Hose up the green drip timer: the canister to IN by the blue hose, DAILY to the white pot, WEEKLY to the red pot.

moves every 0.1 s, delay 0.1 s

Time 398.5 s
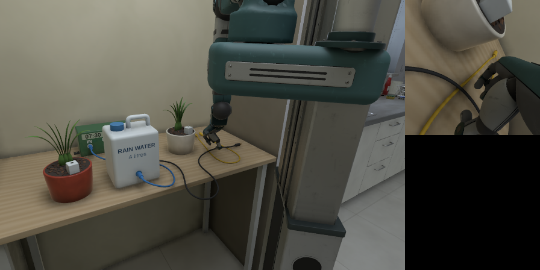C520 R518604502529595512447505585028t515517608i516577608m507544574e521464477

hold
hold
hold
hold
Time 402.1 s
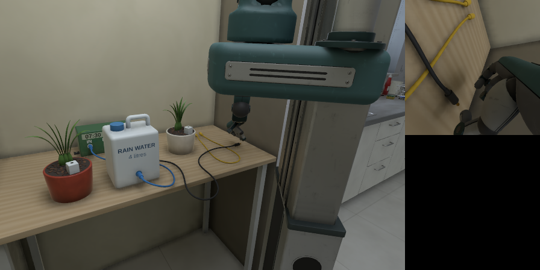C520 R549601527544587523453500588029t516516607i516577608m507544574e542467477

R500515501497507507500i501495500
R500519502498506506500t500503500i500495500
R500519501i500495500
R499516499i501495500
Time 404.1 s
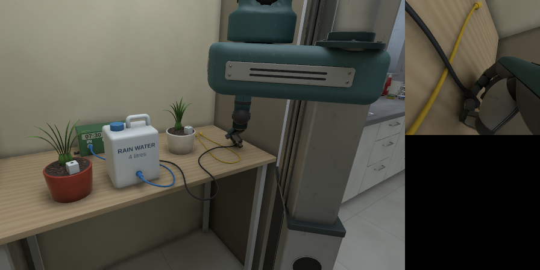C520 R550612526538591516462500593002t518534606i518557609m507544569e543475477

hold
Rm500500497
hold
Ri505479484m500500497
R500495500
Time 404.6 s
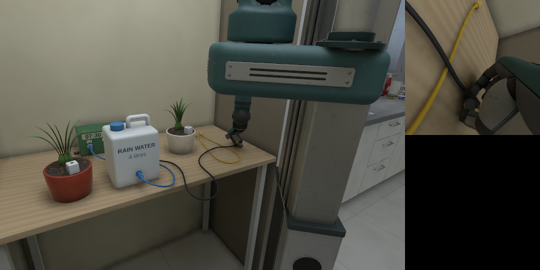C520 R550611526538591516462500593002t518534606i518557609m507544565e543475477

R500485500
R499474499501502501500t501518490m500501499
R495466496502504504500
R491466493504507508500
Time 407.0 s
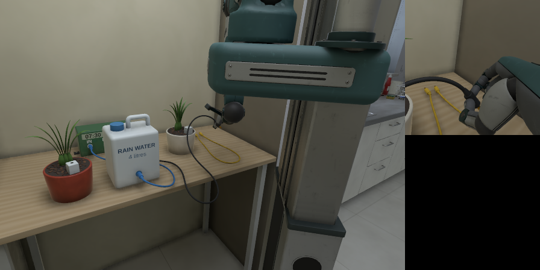C520 R519577503458575552547469582002t518534606i519557609m507545563e529464478

R485494488505503518500
R485493488505503518500
R485494488504502518500
R485494488504501518500
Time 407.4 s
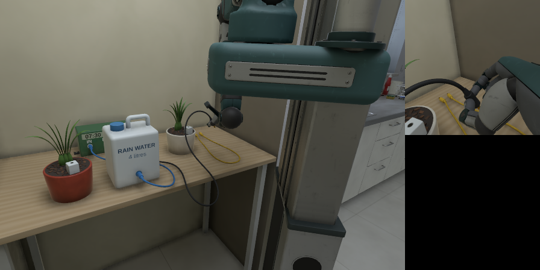C520 R513573498443558558558478578002t518534606i519557609m507545563e524469477

R485494488504501518500
R486494490504501518500
R487495491503500516500
R490496492502500512500
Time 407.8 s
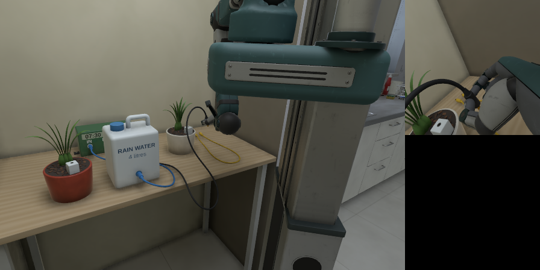C520 R507570493431539561564491577002t518534606i519557609m507545563e519475476

R493497494501499509500
R495498496501500506500
hold
hold
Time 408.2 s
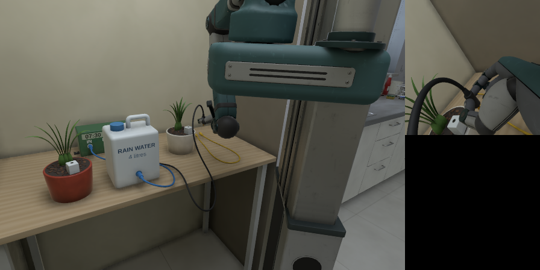C520 R503568490426528562564499577002t518534606i519557609m507545563e516478475

R500500500500500500500
hold
hold
R492500507499498500500t500517492i505478482
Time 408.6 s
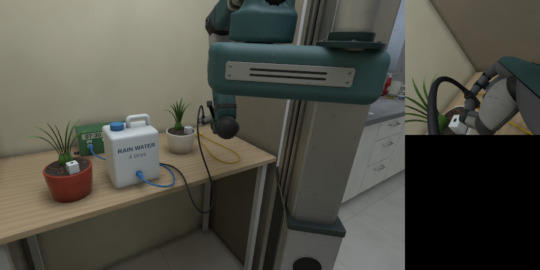C520 R503568490426527562564499577002t518534606i519557609m507545563e516478475

R484501514498496501500
R477502520496495501500
R475503522496495501500
R477504520496496500500
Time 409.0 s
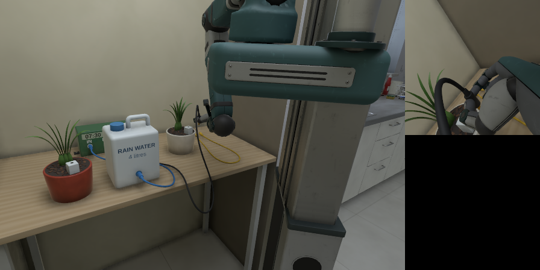C520 R497569494423528558561502580002t518534606i519557609m507545563e512475475

R481505516497496500500
R486506512497497500500
R490506508
R495503504
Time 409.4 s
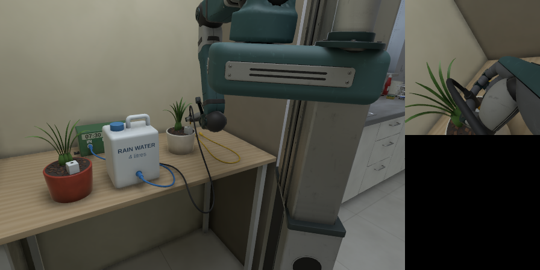C520 R489571501420531552556506582002t518534606i519557609m507545563e507471474

hold
hold
R500500500
hold
R500502502
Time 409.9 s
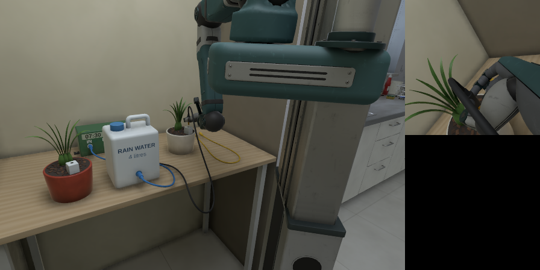C520 R487572502420531551556507583002t518534606i519557609m507545563e506471473

R499504503
R499506502
R500506500
R500506499
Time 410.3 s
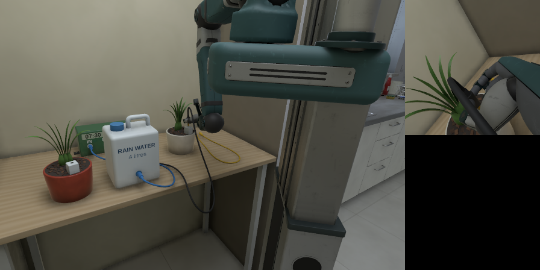C520 R487574503420531551556507583002t518534606i519557609m507545563e506473473

R500505500
R500505500502500502500
R501505499504501504500i505478481
R501504498504501503500
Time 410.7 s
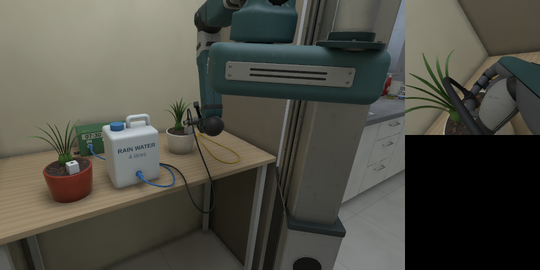C520 R487575503419528552556506583002t518534606i519557609m507545563e506475473

hold
R500502500500500500500
hold
Rt501520490i506476478
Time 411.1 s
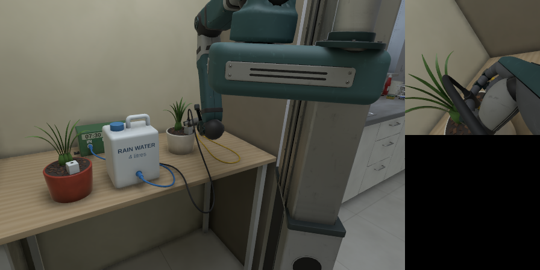C520 R487576502419526553556505583002t518534606i519557609m507545563e506478473

R500504499t501522488i506475476
R500507499
R499508498t502522488i507474475
R499508498
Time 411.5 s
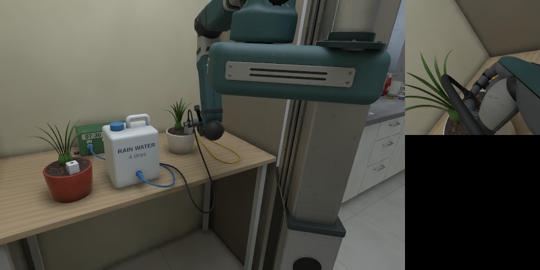C520 R487577502419525553556505583002t518534606i519557609m507545563e506479473

R499510498
R499511497
R499510496499500500500t503524484i506475481
R499509496
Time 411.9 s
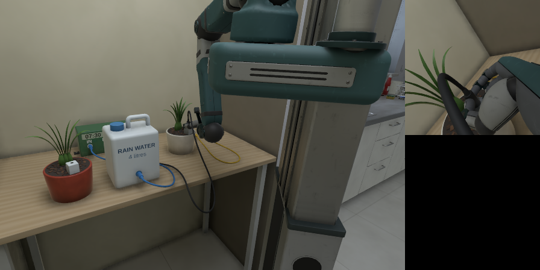C520 R487578502419525553555505583002t519534605i519557608m507545563e506481472

R499509496
R499508496499500500500
hold
hold
R500503499
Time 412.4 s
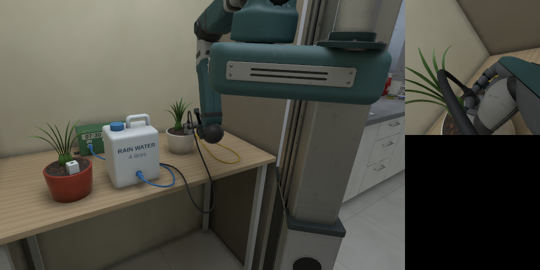C520 R486579502419525552555505583001t521535605i519558609m507545563e506482472

R501500501
R501498502
R500498501
R500498501
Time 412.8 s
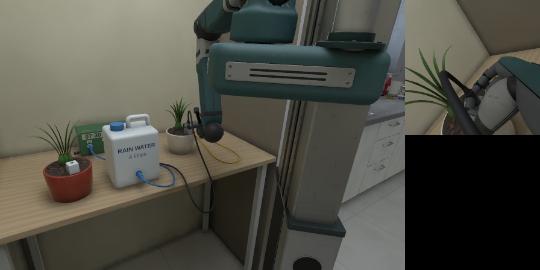C520 R486578502419526552555505583001t519535605i518558609m507545563e506481472

R500498501501500500500
hold
hold
R500500500
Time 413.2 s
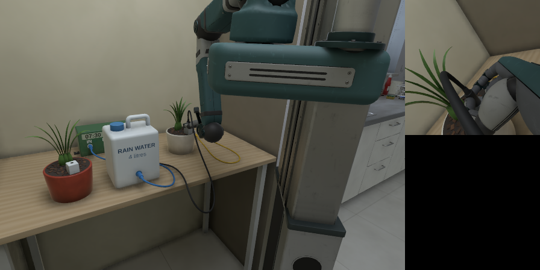C520 R486578502419525553555505583001t519535605i518558609m507545563e506481472

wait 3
Rt502520488i505477483
R500499501t501509495i502489494
Rt500499500i500500501
R501498500t500497500i500502500
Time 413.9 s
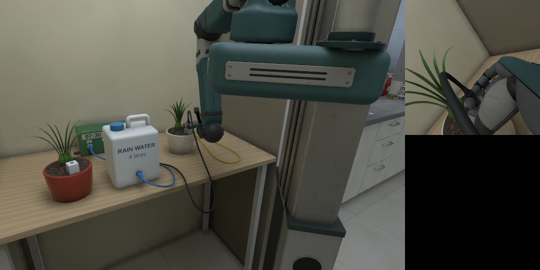C520 R487578502419525553555505583001t519535605i518558610m507545563e506481472

R508494494500502500500t500495500i500504499
R517490489500504500500t499486501i499514497m500499504
R527488490499506498500t498486501i498515497m500498507
R532490499497507495500t498492502i499510499m500499509
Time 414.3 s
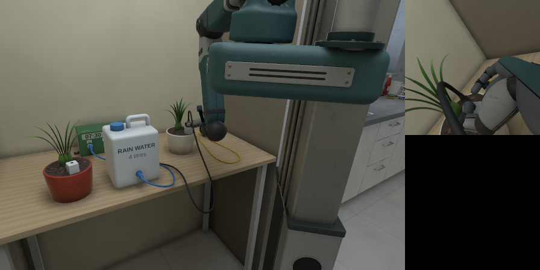C520 R492575500421525555558505581015t518525606i517568609m507544565e508480473

R530496516493506491500t499498500i500502500
R524503531490504487500i500499500m500501504
R518507540489502486500
R515507543488500486500t500501500m499500502
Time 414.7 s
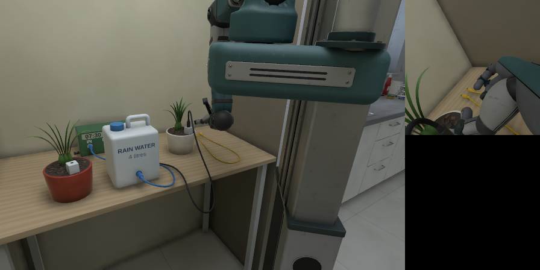C520 R503575508430542558565503576023t517521606i517573608m507544573e517471476

R512507544487498487500
R511508545487497487500m500500501
R509509546487496487500
R509509546487495487500
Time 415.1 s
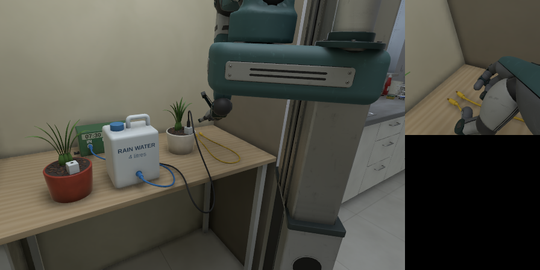C520 R507579527439563547563503578022t517521607i517573608m506544574e522460477

R507510545487494488500
R506511544487493488500
R505513543488491488500
R503515540489490489500
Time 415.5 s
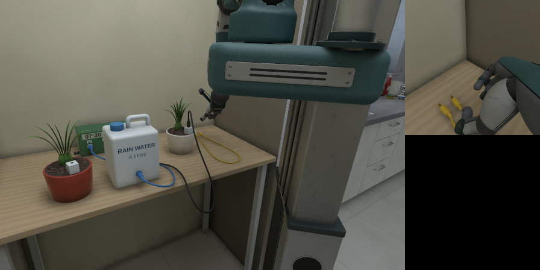C520 R508585545448580529556507583022t517521607i517573608m506544574e524459477

R499520534492489489500
R494524528495488489500
R489527516499489492500
R486528506501491494500
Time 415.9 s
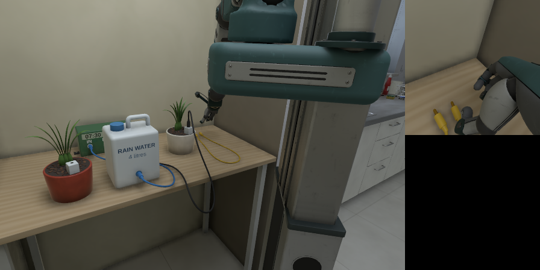C520 R506594558458590513543507590022t517521607i517573608m506544574e524470477

R486524499502494497500
R489517496501497499500
R494509497
hold
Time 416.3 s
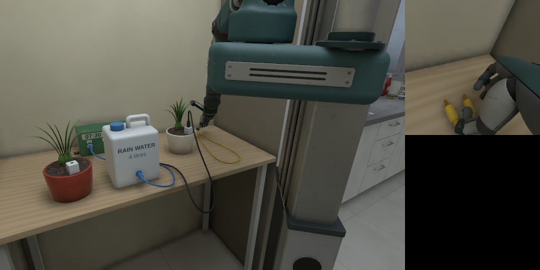C520 R501603558461591511536504593022t517521607i517573608m506544574e521481476

hold
hold
R492504495501498500500
R484508490501497500500
R484513489500497500500
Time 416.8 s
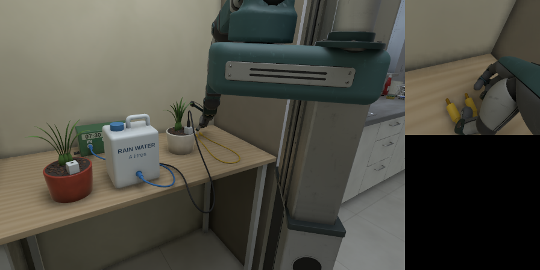C520 R500604557461591511535503594022t517521607i517573608m506544574e520482476

R488515492500498500500
R494515495
R497511498500499500500
R499506499
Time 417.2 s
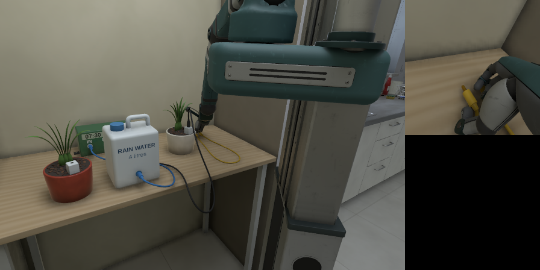C520 R495609553460591510532503595022t517521607i517573608m506544574e518487474

hold
R500501500
hold
Rt500503500i500497500
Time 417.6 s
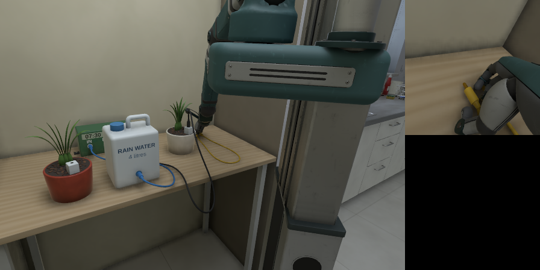C520 R494611553461591510532503595022t517521607i517573608m506544574e518488474

R497501499t500505500i500495500
R495502499
R493503499500499500500i500495500
R493503499i500495500
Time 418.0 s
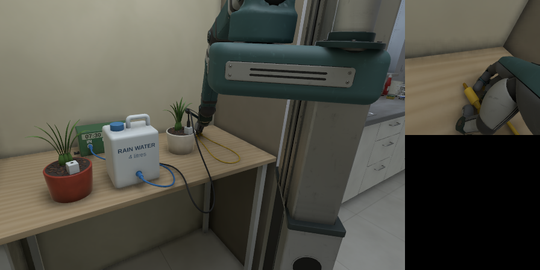C520 R494611553460591510531503595016t517525607i517569608m506544574e518489474

R493504498500498499500t501501500i501495500
R493504498499497498500t501502500i501495500
R495505497500496498500t501503500i501495500
R496505497500496498500t500504500i499500500
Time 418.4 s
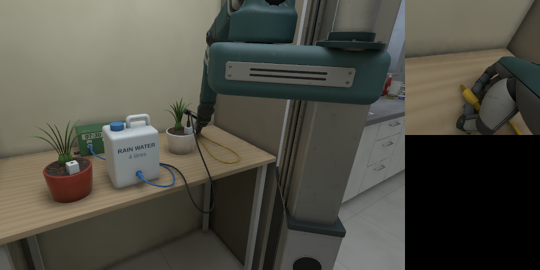C520 R492611553462592509528502596011t518527607i518563608m506543574e517489473

R497504497500496497500t500504500i500502500
R497504498500496497500t500504500
Rt500503500i500501500
R497502500499499499500t500500499i500499500
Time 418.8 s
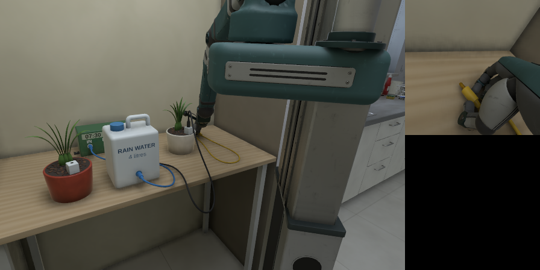C520 R492612552466593509523499597007t518531607i518564608m506543574e516490473

R497501501t500500499i500497499m500500499
Rt500502499i501495498m500500497
hold
Rt500501500i500499500m500500497
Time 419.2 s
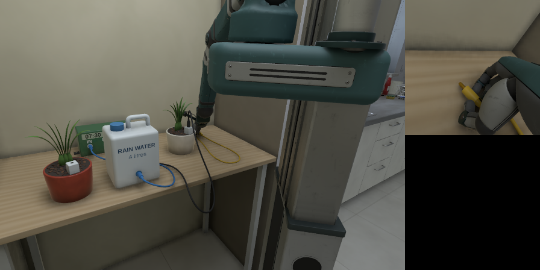C520 R491613552466594508522500598005t518532606i518562607m507544573e516490473

Rt500501500i500499500m500500497
Rm500500497
Ri500498500m500500497
R499501500t500502500
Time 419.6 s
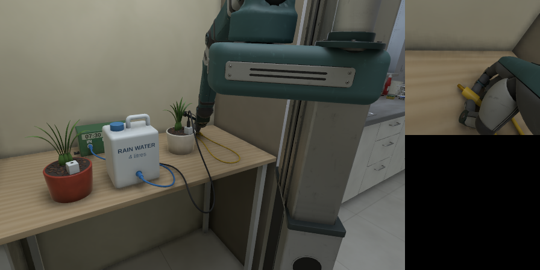C520 R491613552466594507522500598004t518533606i518561607m507544569e516490473

hold
Ri500498499
Rt501503499i501497499m500500499
Ri501496499m500501498
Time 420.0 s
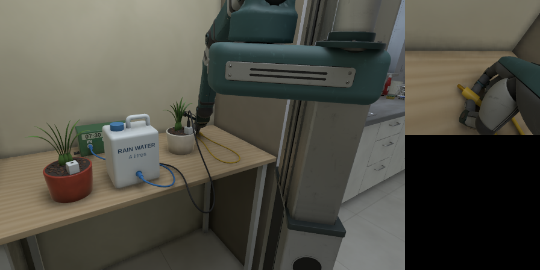C520 R491613552466594508522500598004t517533606i518561607m507544567e516490473

R502498502t501507497i501494497
R506491507500501500500t501513494i502489494
R509483512498503501500t501515493i502487493m500500499
R510476513493506502500t501510496i501490496m500500498
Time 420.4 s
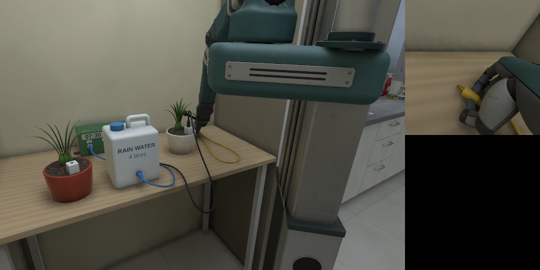C520 R492611553466594508522500597002t518535605i518560607m507545566e516489473

R505473512488508503500t502507497i502492496m500500497
R494472510485508504500t502509496i502490495
R479475505484508504500t502511494i502488493
R465480499483508505500t502514493i502487492
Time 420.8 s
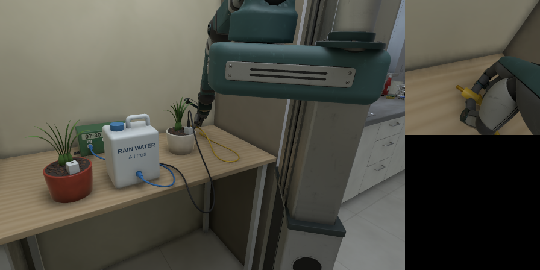C520 R493601558463593497532515594002t518535606i518559607m507545563e517482475

R455486491483507504500t502515492i503485491
R450491485485506503500t503517491i504484490
R449494479486506502500t503518490i504483489
R451496473486507501500i504482489
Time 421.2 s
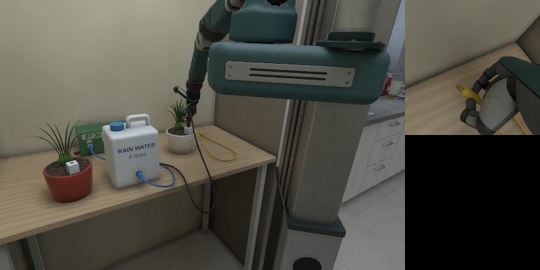C520 R476594554457588480540538583001t517536605i518559607m507545562e509481473

R453496469486507500500t503518490
R456495465487507499500
R460495461488508498500
R463495457489509498500
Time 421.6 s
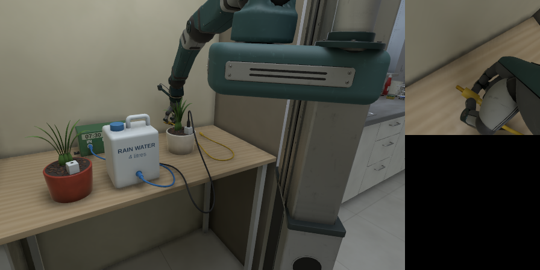C520 R457592540455583468548553570001t517536605i518559607m507545562e499481469

R467496454490509497500
R471497452492508497500
R474499450494509497500
R477502448496509498500
